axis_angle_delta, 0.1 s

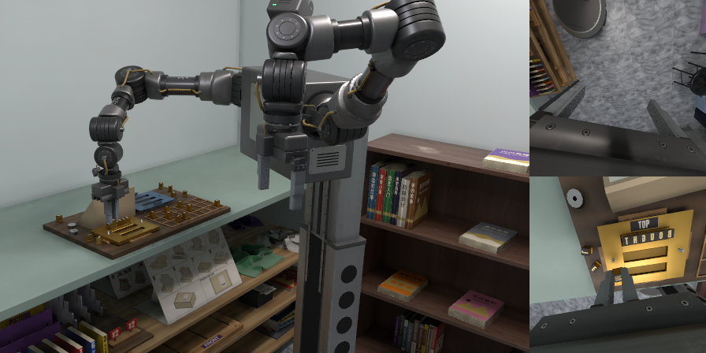R 508 -307 90, 0 0 -100, -88 -48 0, 14. L 383 504 420, 0 0 -100, 0 100 0, 110. Base. Camera 888 1362 762, -46 -84 -30, -88 47 4

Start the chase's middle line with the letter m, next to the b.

right position: -1.7 -2.1 0.1; rotation: 0.00 0.00 1.00 28.5; gripper: 0.0
left position: 0.0 0.0 0.0
base: 0.0 0.0 0.0
